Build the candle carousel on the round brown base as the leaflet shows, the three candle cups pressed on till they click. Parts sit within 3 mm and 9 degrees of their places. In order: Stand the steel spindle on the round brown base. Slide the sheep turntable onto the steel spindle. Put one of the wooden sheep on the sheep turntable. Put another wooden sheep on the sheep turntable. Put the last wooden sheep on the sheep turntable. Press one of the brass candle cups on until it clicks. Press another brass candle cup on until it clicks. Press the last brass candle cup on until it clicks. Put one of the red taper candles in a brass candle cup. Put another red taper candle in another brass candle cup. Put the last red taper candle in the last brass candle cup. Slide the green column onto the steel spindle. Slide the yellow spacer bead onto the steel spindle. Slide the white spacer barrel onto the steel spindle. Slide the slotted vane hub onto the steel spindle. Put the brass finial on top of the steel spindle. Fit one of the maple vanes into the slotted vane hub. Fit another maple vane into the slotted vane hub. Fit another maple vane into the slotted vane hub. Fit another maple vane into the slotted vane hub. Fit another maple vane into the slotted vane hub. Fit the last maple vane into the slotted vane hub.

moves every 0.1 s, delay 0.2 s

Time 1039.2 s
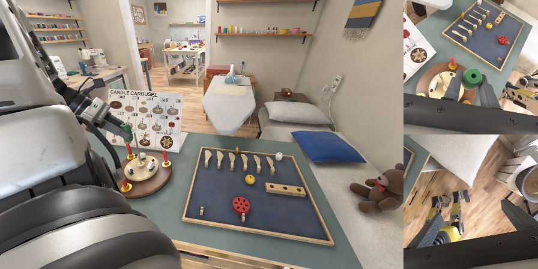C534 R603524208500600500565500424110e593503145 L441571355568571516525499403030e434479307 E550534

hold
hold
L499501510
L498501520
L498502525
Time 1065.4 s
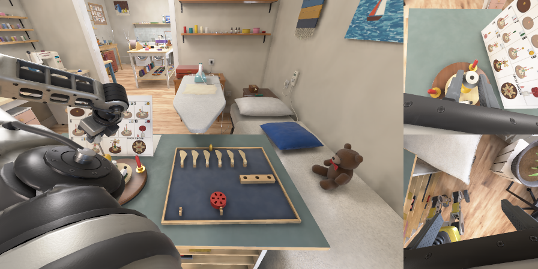C534 R603525208500600500565500424110e593503145 L409579357436573524536501593027e403506295 E550534

L500531501
L501526500e501512512
L501519499
L500510500
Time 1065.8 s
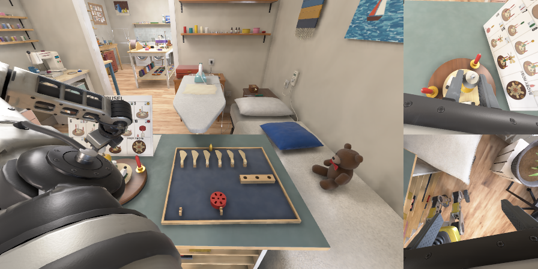C534 R603525208500600500565500424110e593503145 L409590357436573524536501593027e404508300 E550534

hold
L500501500500500500500
hold
hold
L500501500500500500515
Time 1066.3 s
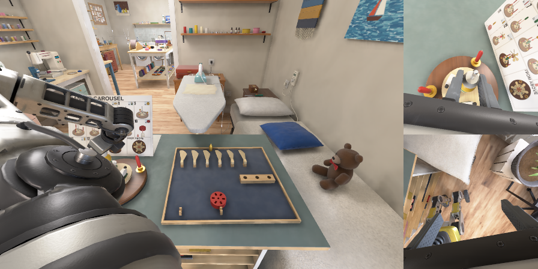C534 R603524208500600500565500424110e593503145 L409594357435572524536501593027e404511302 E550534

hold
hold
hold
hold
